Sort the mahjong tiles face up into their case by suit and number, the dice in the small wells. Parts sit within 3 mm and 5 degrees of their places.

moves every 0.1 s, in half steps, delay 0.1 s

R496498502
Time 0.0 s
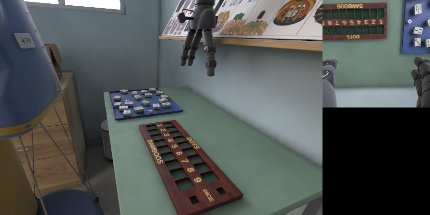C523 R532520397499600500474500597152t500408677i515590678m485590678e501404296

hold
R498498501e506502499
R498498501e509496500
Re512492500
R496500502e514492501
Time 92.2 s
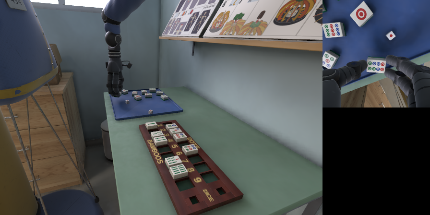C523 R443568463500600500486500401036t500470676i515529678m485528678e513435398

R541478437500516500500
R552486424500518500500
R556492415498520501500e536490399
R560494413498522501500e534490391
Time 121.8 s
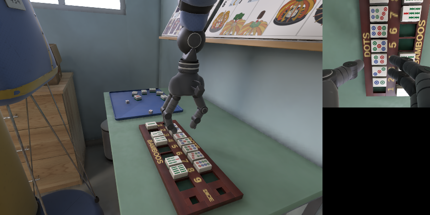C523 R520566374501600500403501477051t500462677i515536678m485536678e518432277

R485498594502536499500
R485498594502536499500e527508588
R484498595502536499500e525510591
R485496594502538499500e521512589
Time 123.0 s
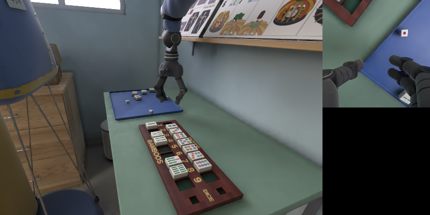C523 R512566434503600501417502555051t500462677i515536678m485536678e530439336

R485496594504536498500e489498593
R485498594504536498500e483484598
R485498594504534498500e482492592
R484504588504532498500e484514579
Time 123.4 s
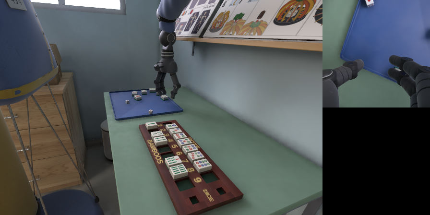C523 R509565457504600501437502578051t500462677i515536678m485536678e527437362

R487514577504530498500
R491520559502524499500
R494520540502514499500
R494514522502508499500
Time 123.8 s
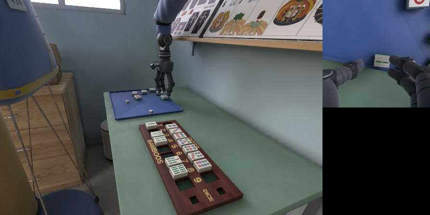C523 R507568471505600501453501588051t500462677i515536678m485536678e524442372

R496504509
hold
hold
hold
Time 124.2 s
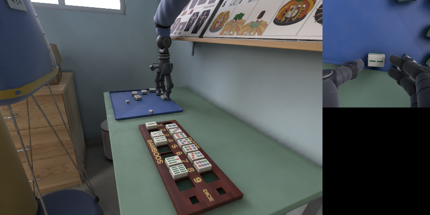C523 R507570474505600502456501590051t500462677i515536678m485536678e524444375

hold
hold
R497498499
hold
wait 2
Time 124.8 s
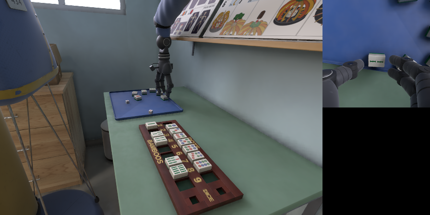C523 R507570473505600502456501590051t500462677i515536678m485536678e524444374

R498516501499500503500t500506500i500495500m500494500
R496530500
R496526500499500503500i500495500
R498510501t500506500i500495500m500494500
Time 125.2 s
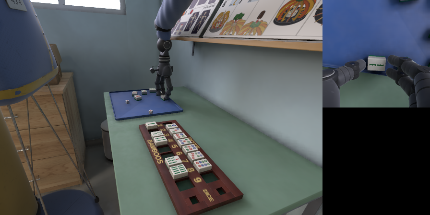C523 R506575473504600502456500590042t500467677i515532678m485532678e524447374

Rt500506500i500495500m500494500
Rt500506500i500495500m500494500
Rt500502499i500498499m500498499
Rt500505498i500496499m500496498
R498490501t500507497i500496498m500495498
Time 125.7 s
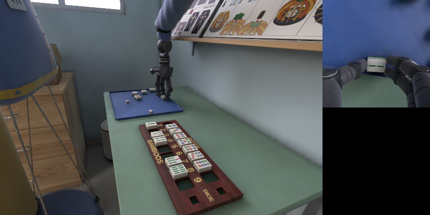C523 R507575473503600502456500590037t500470678i515529679m485529679e524448374

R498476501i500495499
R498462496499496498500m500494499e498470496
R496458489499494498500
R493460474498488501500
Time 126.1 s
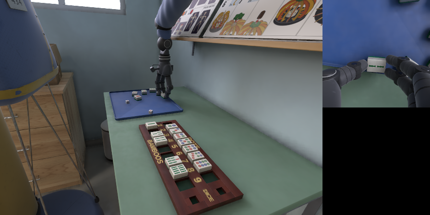C523 R507571473504600502455500589035t500471676i515529678m485529678e524444374

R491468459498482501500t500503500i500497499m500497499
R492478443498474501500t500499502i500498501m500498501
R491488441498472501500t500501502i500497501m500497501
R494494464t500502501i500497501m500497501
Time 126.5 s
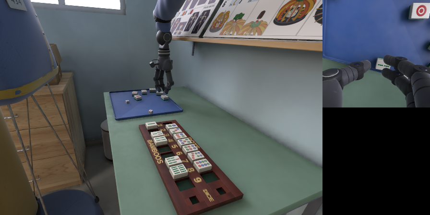C523 R505564463504600501441501581024t500477676i515524678m485522678e526437363

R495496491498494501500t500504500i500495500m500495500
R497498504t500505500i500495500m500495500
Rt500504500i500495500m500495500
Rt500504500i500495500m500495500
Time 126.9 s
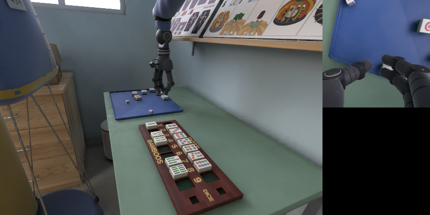C523 R505564460503600501437501578016t500480676i515519678m485518678e526437362

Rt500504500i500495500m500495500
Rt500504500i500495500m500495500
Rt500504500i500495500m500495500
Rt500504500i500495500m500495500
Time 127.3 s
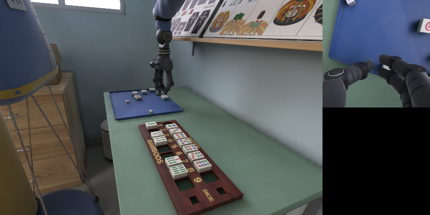C523 R505564460503600501437501578006t500485676i515514678m485513678e526437362

R497498504t500495500i500504500m500506500
R499502510500504500500t500486500i500514500m500515500
R501508518502510499500t500478500i500523500m500524500
R504512532502516499500t500480500i500521500m500521500
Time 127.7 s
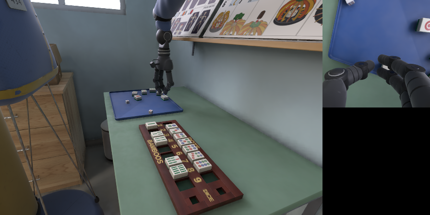C523 R505564461503600501438501579010t500482676i515515678m485515678e526437363

R505510543501522497500
R502512546501522497500
R502514542502520499500
R503516530502516499500
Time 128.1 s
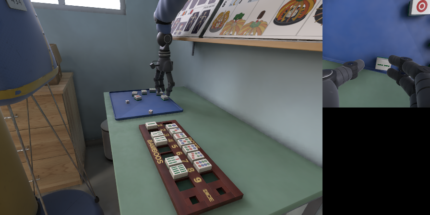C523 R506568469504600501451501587050t500463676i515535678m485535678e525443371

R502514520502510499500
R499508510
R497502504501502497500
hold
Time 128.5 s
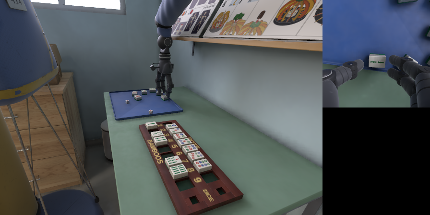C523 R507570473504600502457500590051t500462676i515536678m485536678e525445373

R496498502500500500500
hold
hold
R498516501t500504500i500495500m500496500
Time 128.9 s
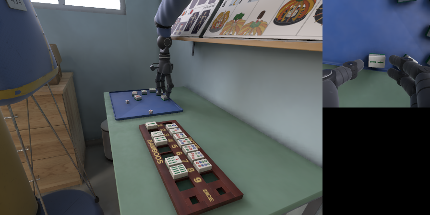C523 R507570473504600502457500590051t500462676i515536678m485536678e525445373

R498530501t500505500m500495500e499520510
R496526502i500495500m500495500
R498510501500498500500t500505500i500495500m500495500
Rt500504500i500495500m500495500
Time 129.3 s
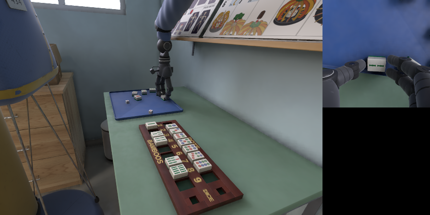C523 R507575473504600502457500590041t500467676i515531678m485531678e524448374

R500498500500500500500t500504500i500495500m500495500
R498498501t500501500i500499500m500499500
Rt500504499i500497499m500498499
R496496502t500506498i500496498m500496498
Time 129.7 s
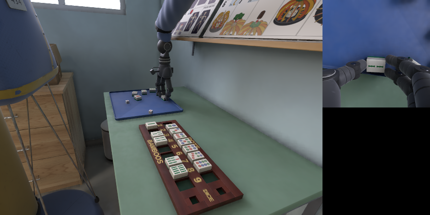C523 R507575473504600502457500590037t500469677i515528679m485529679e525448374

R498488501
R498476501t500507498i500495499m500495499
R497464495500498500500
R496456489500494500500
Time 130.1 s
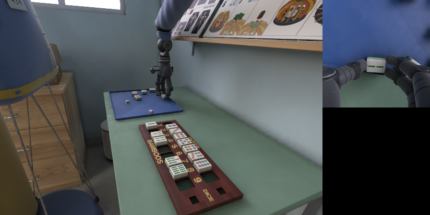C523 R507573473504600502457500590036t500470676i515528678m485528678e525447374

R494460476500488500500
R491468462498482501500
R492478443497474499500e507470455
R490486431497466499500
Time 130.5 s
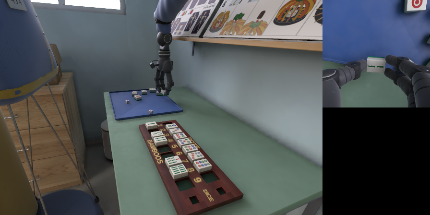C523 R506566468504600502449500586036t500470676i515528678m485528678e526441368

R487490423496462502500
R487492418496462502500
R487498418496462502500e508482432
R487500418496462502500
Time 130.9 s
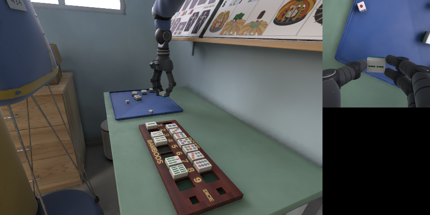C523 R504563452504600502429501570036t500470676i515528678m485528678e528436354

R487496418498462501500
R486498416498462501500
R486498416496460502500
R487498418496462502500e498486430
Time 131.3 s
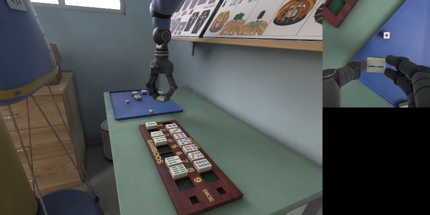C523 R502564433503600502412502547036t500470676i515528678m485528678e529432339

R488498420498462501500
R488498420498462501500
R487498418496462502500
R486498416496460500500e492488422
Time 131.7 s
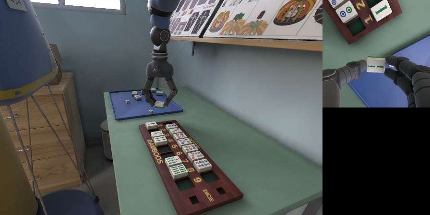C523 R499564413501600501401501516036t500470676i515528678m485528678e528429319

R487498418498462501500e487490423
R487498418498462501500
R487498421498462501500
R488498427498466501500
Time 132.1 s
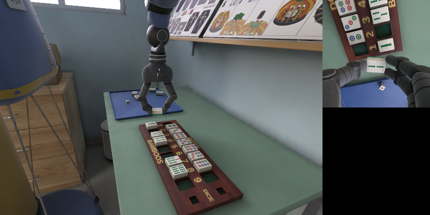C523 R497564397501600501400501491036t500470676i515528678m485528678e526428306

R492502439498472501500
R492508452498478501500e487504450
R493518470498484501500
R496524484
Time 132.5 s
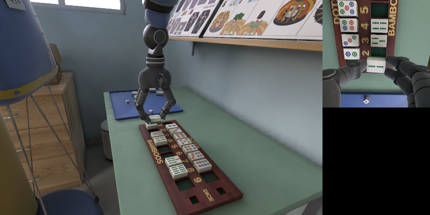C523 R495565383500600501405500468036t500470676i515528678m485528678e522429292

R499528494497496499500
R499526498
R496516500
hold
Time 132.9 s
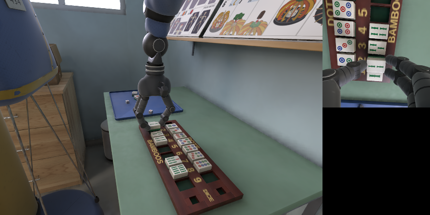C523 R495571381500600500406500465036t500470676i515528678m485528678e523433292

hold
hold
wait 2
R499498503
R499496503
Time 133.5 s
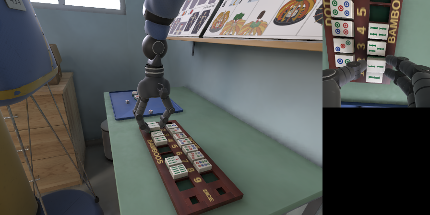C523 R495572381500600500406500465036t500470676i515528678m485528678e523433292

R497496504
hold
hold
hold
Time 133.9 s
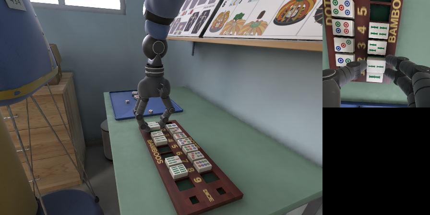C523 R495571382500600500406500465036t500470676i515528678m485528678e523433293

R500500500
R499504498502502499500
R497506499
R498506501
R499506503
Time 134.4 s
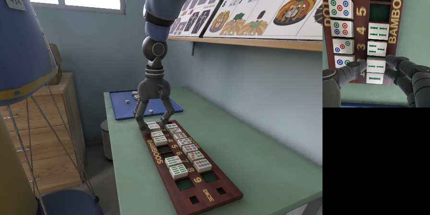C523 R495573381500600500406500466036t500470676i515528678m485528678e523434292

R496506502
R496502502
hold
R498498501500500500500
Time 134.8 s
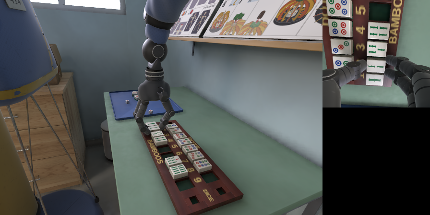C523 R495574381500600500406500466036t500470676i515528678m485528678e524435292

R498498501
Rt500504499i500496499m500497499
Rt500501500i500499500m500499500
R498496501t500499500i500501500m500501500
Rt500498500i500502500m500502500
Rt500497500i500504500m500504500
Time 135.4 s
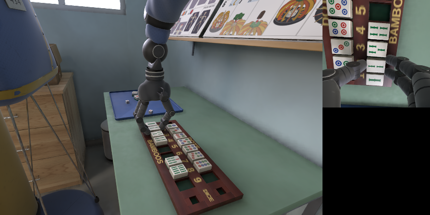C523 R495574381500600500406500466038t500468677i515529678m485529678e524435292

Rt500496500i500505500m500505500
Rt500496500i500506500m500506500
Rt500497500
Rt500498500
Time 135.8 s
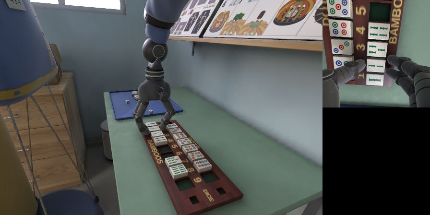C523 R495574381500600500406500466047t500465677i515534678m485534678e524435292

hold
R496496502
R496484502
R497472504
R496466509500494500500e494474501
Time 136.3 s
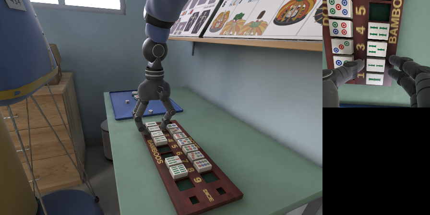C523 R495573381500600500406500466051t500463677i515536678m485536678e523434292

R491468516498490501500
R488472532498482501500
R485480544500474500500
R485488556500468500500
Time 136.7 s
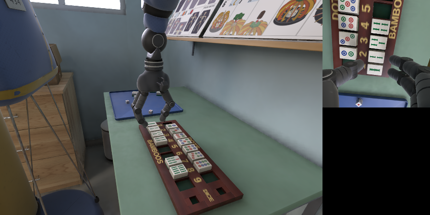C523 R494567385500600500409500459051t500463677i515536678m485536678e523429295

R481494561500464500500
R478498564500462500500e512496573
R478498564500462500500e510494572
R478496564500462500500e508496569
